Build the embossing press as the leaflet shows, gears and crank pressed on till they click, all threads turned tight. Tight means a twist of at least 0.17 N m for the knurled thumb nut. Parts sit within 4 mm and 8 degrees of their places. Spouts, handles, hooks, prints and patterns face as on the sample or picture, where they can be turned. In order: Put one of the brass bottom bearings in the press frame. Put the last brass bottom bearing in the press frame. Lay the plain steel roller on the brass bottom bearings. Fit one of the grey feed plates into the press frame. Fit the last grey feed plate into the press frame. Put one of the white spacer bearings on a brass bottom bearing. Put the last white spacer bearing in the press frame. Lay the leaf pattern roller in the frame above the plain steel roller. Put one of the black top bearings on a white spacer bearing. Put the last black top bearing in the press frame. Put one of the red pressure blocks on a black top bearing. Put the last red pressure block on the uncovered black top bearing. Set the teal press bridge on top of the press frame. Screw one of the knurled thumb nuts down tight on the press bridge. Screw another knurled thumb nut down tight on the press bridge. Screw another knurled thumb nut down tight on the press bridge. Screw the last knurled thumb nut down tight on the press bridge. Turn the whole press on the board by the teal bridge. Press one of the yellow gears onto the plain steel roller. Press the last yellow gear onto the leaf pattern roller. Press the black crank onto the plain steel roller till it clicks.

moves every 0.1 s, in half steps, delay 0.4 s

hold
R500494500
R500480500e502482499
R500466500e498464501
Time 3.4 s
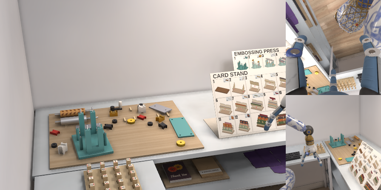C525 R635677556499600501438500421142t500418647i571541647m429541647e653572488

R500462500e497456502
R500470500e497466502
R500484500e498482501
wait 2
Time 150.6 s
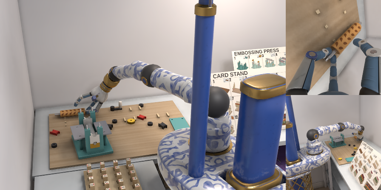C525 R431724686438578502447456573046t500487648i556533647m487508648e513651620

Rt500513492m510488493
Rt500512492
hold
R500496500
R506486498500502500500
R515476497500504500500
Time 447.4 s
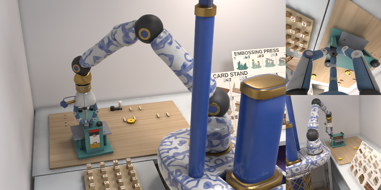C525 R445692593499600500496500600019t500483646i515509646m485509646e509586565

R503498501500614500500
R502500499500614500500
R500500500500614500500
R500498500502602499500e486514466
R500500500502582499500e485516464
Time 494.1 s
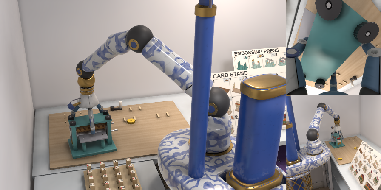C525 R444705616499600500468500595126t500429647i561536646m439536647e501599577

R501444502
R501458502
R500476500
R500490500
R500496500
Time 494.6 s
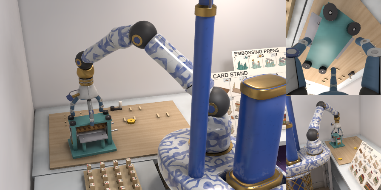C525 R444693616499600500468499595126t500429647i561535646m439536647e504594576

hold
hold
hold
hold
R508492509500506500500t500505500i495497500m504497500
R518482519500512500500t500510500i490494500m508494500
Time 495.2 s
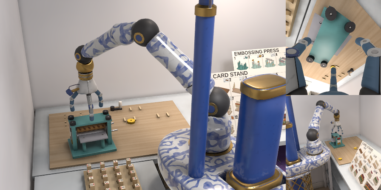C525 R444689616499600500468500595126t500429647i561535646m439536647e506592575

R535478537500522500500t500511500i489494500m510494500
R549480554500532500500t500508500i489494500m510494500
R560482566500540500500t500505500i489494500m510494500
R567484573500544500500t500504500i489494500m510494500
R570490576500546500500t500505500i489494500m510494500
R571498578500546500500t500507500i490494500m510494500
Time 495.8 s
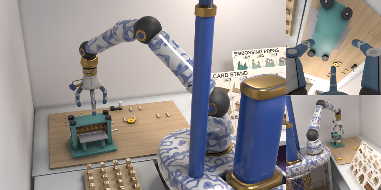C525 R449685622499600500480500598105t500439647i552530646m447530647e508591576

R570508576499546498500t500509500i490494500m510494500
R566522571499544498500t500509500i491494500m511494500
R555548559500538500500t500510500i496497500m505498500
R546572549502530499500t500512500i496498500m505497500
R540586543502526499500t500512500i498499500m503498500
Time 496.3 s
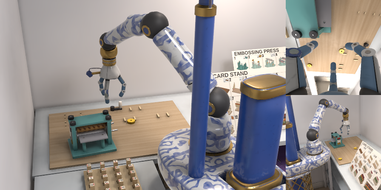C525 R468683643499600500523500597076t500448647i536521646m462522647e514588583

R536586541501524502500t500505499i492496498m509495498
R535578537501522502500t500518494i476486490m525486489
R530570530502520499500t500505499i496498499m505497499
R518554519502512499500t500500501i507504502m493504502
R508536509
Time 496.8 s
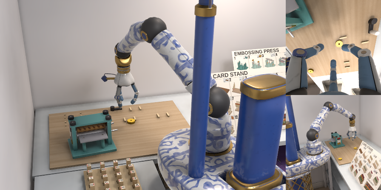C525 R481700658499600500552501585052t500464647i529517646m471517647e514596594

R503520501501502502500
R500508500
R500502500500500500500
hold
hold
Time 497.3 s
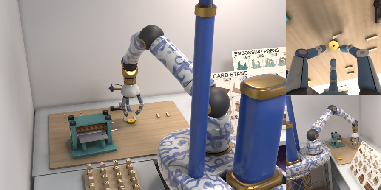C525 R487716664499600500562500578046t500469646i526515646m474515646e512605602

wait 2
R500510500
R498522501
R498532501
R500538500
R500534500
R500524500
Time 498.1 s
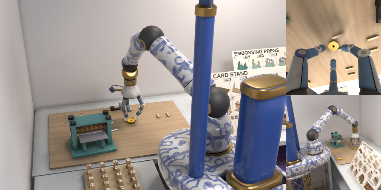C525 R487717664499600500563500578049t500468647i528516646m472516646e512606603

R500512500
R500504500
hold
hold
hold
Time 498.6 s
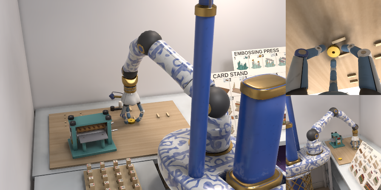C525 R487726664499600500563500578049t500468647i528516646m472516646e510611605

hold
R500500500
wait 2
Rt500503500i499499500m502499500
Rt500505500i497498500m504498500
Rt500505500
Rt500505500i497498500m504498500
Rt500505500i497498500m504498500
Rt500505500i497498500m504498500
Rt500505500i497498500m504498500
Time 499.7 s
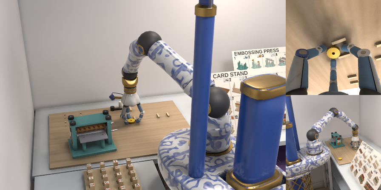C525 R486727664499600500563500578045t500470647i527516646m473516646e510612605

Rt500499500i497498501m499500500
Rt500506498i493496498m507495497
Rt500518491i479488489m522487488
Rt500524488i474485484m528484483
hold
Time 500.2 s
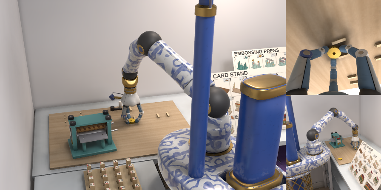C525 R486727664499600500563500578035t500477647i523513646m478513647e510612605

R500498500t500521489
R501486497499500503500
R500474493496500508500
R502476479488502521500
R503488466481506535500t500522489i473484483m528484483
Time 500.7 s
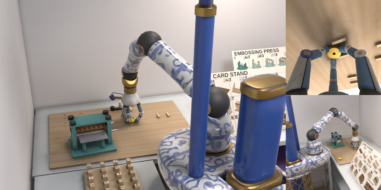C525 R486727664499600500563500578030t500479646i521512646m479512646e510612605

R502492457475508544500t500525487i470482480m532482479
R501490453470508552500t500527484i467480476m535480475
R501490448470508555500t500529483i466479474m536480473
R502490447471508557500m535479474
R502492447471508557500
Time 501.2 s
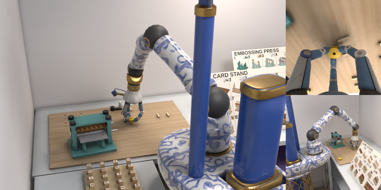C525 R486722659484598492563516576030t500479646i521513646m479512646e519605608

R501492448471510557500
R501492448472510558500e587556549
R500494447476508560500
R500496447478508559500
R500494447477508558500
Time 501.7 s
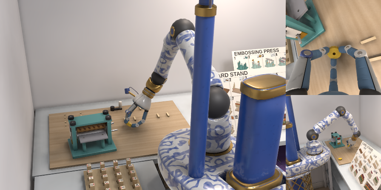C525 R486720645440575472549562561029t500480646i521512645m480512646e545605622

R498494451479508554500
R495496457483508546500
R487498470489504530500
R480500482493502515500t500526485i469481478m533481477
R483500490t500521490i475484485m527485484
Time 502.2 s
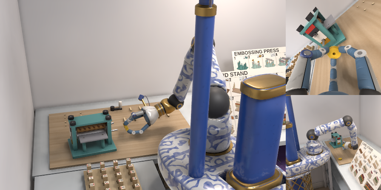C525 R484717630410526466511590541029t500480646i521512645m480512646e567625634

R492500496499500503500t500520490i476485485m526485484
hold
hold
hold
hold
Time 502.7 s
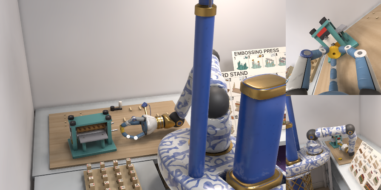C525 R481715623405501469490594532030t500479646i521512645m480512646e572640637

hold
R492498496
R486498490501500497500
R484498491
R484498494
R485500496
R488500496
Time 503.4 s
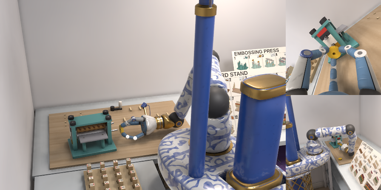C525 R480715622405500469489594532030t500479646i521512645m480512646e571640637

R493500497
hold
hold
R489500495
R478500493
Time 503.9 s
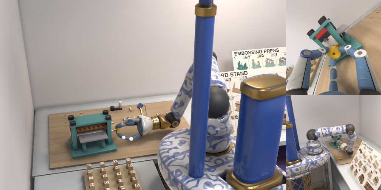C525 R476715621405501469490594533030t500479646i521512645m480512646e569640637

R474500491
R477500492
R487500495
hold
Rt500523487i472483481m530484481
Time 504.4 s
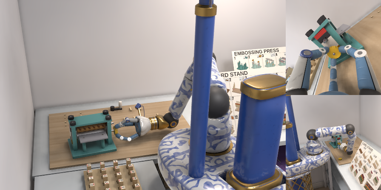C525 R473715620405501469490594533030t500479646i521512645m480512646e568641637

R497500499t500526485i469481478m533482477
Rt500510495i484490491m518490491
Rt500483500i511506500m489506500
Rt500485499i509506499m490505499
Rt500485498i509507499m491505498
Rt500495500i506504500m494503500
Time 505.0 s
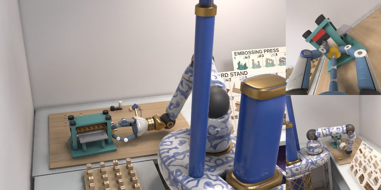C525 R470715619405501469490594533030t500479646i521512645m480512646e566641637

Rt500502502i500500502m499500502
Rt500505502i498498502m501499502
hold
hold
hold
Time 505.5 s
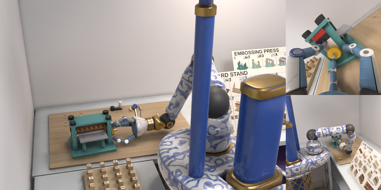C525 R470715618405501469491594533056t500463645i531518644m470517644e566641637

hold
R515498504
R527500508
R521500505
hold
hold
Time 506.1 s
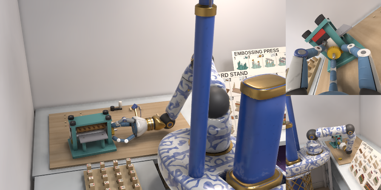C525 R470715619405501469491594533049t500468646i528516646m472516646e566641637

Rt500506501i496498501m504498501
Rt500504502
Rt500504502
Rt500504501i496498501m504498501
Rt500506500m504498501
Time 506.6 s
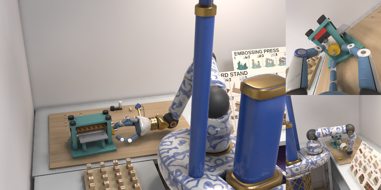C525 R474715620405501469491594533049t500468646i528516646m472516646e568641637

Rt500507500i496498501
Rt500508500i496498501m504498501
Rt500508499i496497500m504498500
Rt500507498i495497499m505497499
Ri494496499m506497499
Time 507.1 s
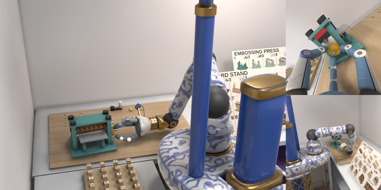C525 R474715620405501469491594533035t500476648i523513648m477513648e568641637

Ri494497499m505497499
Ri495497499m505497499
hold
R497500499
R492500498
